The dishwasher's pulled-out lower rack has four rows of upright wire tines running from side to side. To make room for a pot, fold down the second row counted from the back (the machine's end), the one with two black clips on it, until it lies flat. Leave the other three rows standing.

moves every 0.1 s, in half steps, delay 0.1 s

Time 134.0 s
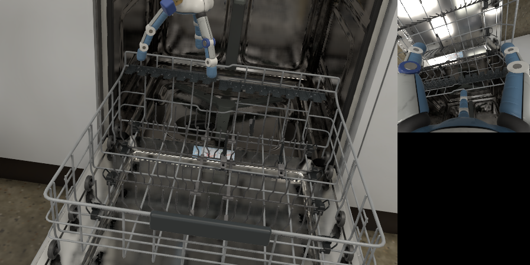C530 R501574450500600500436500577142t500418647i571541647m429541647e434471430

hold
Rt500508503i497498502m503498502
Rt500537510i482491507m517490507
Rt500569507i462482510m536479510
Rt500590489i451476507m547472507
Rt500578476i457479502m542475502
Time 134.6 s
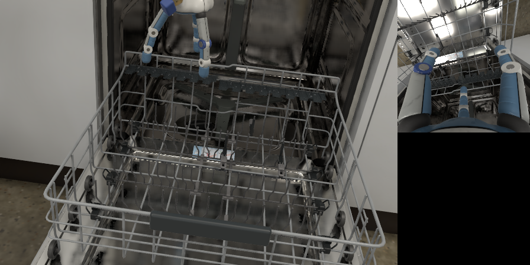C530 R501574450500600500436500577102t500453657i555533653m444532653e434471430

Rt500545479m526484499
hold
Rt500509493
hold
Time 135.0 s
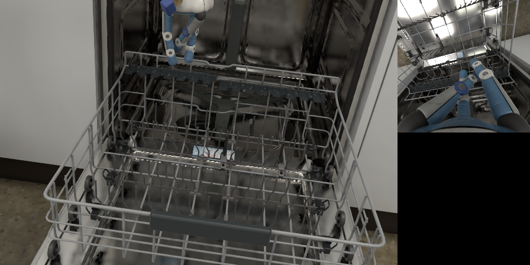C530 R501574450500600500436500577029t500528635i514513656m483509656e434471430

R496506493504508502500
R489518483509518504500
R482530471515526505500
R478538466517530504500
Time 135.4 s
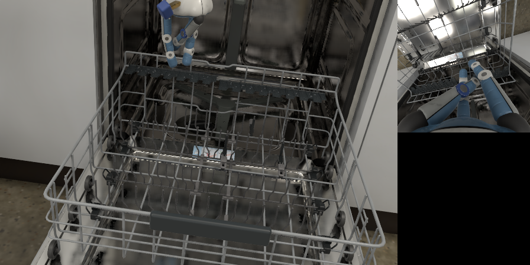C530 R500575449499600503441497581030t500534630i513512655m485508655e434471428

R475544464518532505500
R474546467518532505500
R478550469520534506500
R478552474520534506500
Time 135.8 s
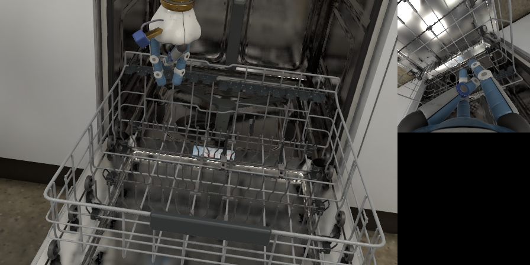C530 R495584442498599515461485591030t500534630i513512655m485508655e436470419

R479556475518532505500
R480556480518532505500
R483558485519532504500
R485558488519534504500
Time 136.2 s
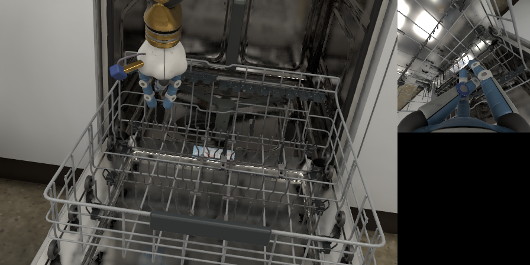C530 R491596438499596529484471594030t500534630i513512655m485508655e438476408

R487552491518530505500
R491542496515526505500
R494528499511518502500
hold
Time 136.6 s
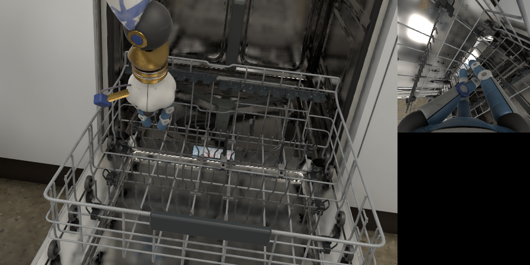C530 R489606437503592540505460591030t500534630i513512655m485508655e439485399

hold
R499500503
R498510511
R496518524
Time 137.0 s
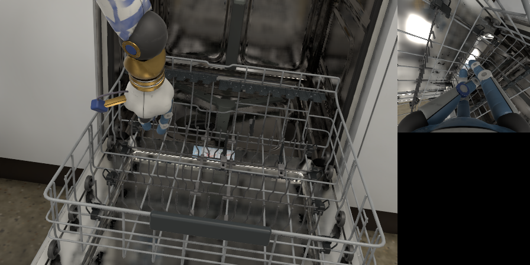C530 R489608437504591542509457590030t500534630i513512655m485508655e439486397

R499520536
R504516543
R505510549
R505508552
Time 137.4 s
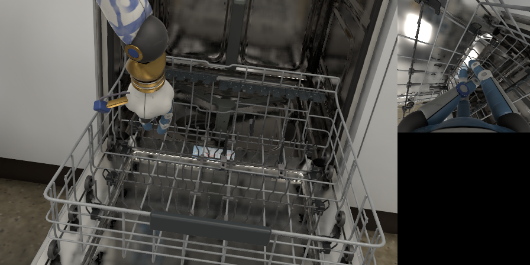C530 R489612444504591542509458590030t500534630i513512655m485508655e439490402

R505508552
R504514550m499503500
R504524543
R505530537
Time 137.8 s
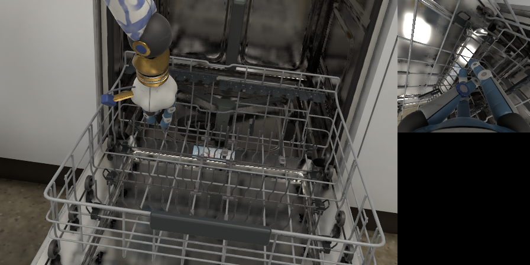C530 R489614454504591542509458590029t500534630i513512655m486507655e439494409

R502534529499500498500
R502536522m499500501
R500534512
R500530504
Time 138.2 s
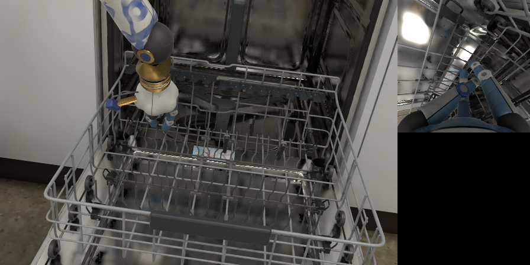C530 R490621461504591542509458590030t500534630i513512655m485509655e438502415

R501518502
hold
hold
hold
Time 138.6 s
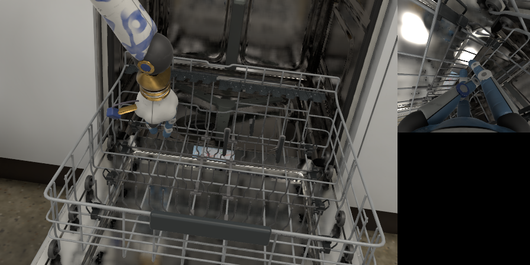C530 R490625461504591542509458590030t500534630i513512655m485508656e437507416

R500480493
R500460486
R498438475501500502500
R496422464e509414470
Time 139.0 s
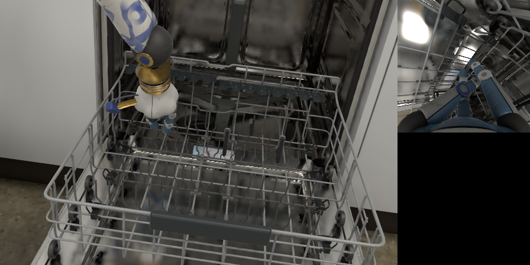C530 R490620459505591542508458590030t500534630i513512655m485508656e438503414

R496408457
R497402454
R496404457
R495412463
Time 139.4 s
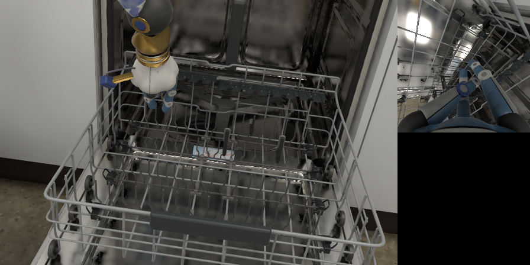C530 R489601450505591542509458590030t500534630i513512655m485508656e439483407

R497436473
R499456484
R500478493
hold
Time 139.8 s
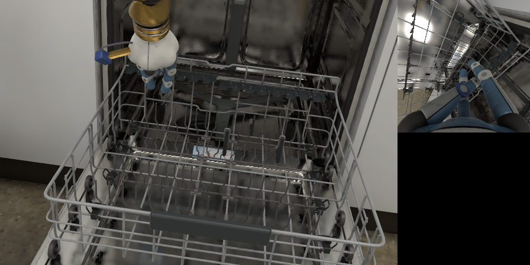C530 R489589445504591542509458590030t500534630i513512655m485508656e437470402

hold
hold
hold
hold
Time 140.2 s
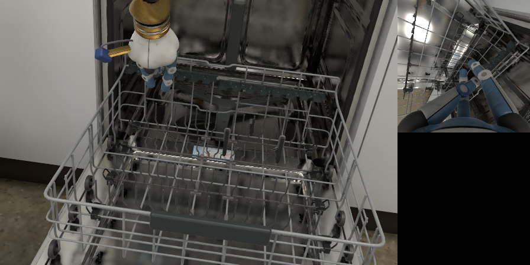C530 R489588445504591542509458590030t500534630i513512655m485508656e437470402

hold
hold
hold
hold
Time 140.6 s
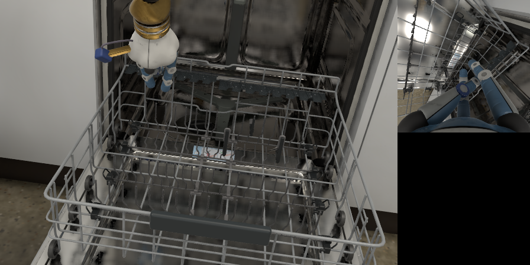C530 R489588445504591542509458590030t500534630i513512655m485508656e437470402

done
